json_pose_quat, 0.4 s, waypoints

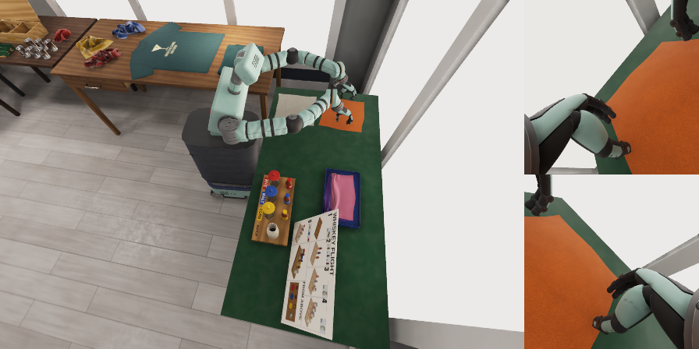R 735 24 44, 1 0 -100, 99 -17 1, 43, tips 12 11 104, 18 68 106, 3 67 106. L 768 216 43, 0 0 -100, -99 17 0, 44, tips 12 -11 105, 18 -68 105, 3 -68 106. Base. Camera 433 -961 1129, -11 48 -87, 99 11 -6
{"right": {"position": [0.735, 0.024, 0.044], "rotation": [0.002, 0.764, 0.645, 0.002], "gripper": 0.043, "thumb": [0.012, 0.011, 0.104], "index": [0.018, 0.068, 0.106], "middle": [0.003, 0.067, 0.106]}, "left": {"position": [0.768, 0.216, 0.043], "rotation": [0.001, -0.643, 0.766, -0.001], "gripper": 0.044, "thumb": [0.012, -0.011, 0.105], "index": [0.018, -0.068, 0.105], "middle": [0.003, -0.068, 0.106]}, "base": [0.000, 0.000, 0.000]}

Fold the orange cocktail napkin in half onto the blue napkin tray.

{"right": {"position": [0.736, 0.022, 0.012], "rotation": [0.007, 0.764, 0.645, 0.005], "gripper": 0.044, "middle": [0.003, 0.066, 0.105]}, "left": {"position": [0.768, 0.213, 0.012], "rotation": [0.005, -0.646, 0.763, -0.003], "thumb": [0.013, -0.011, 0.105], "index": [0.018, -0.067, 0.105], "middle": [0.003, -0.067, 0.105]}}
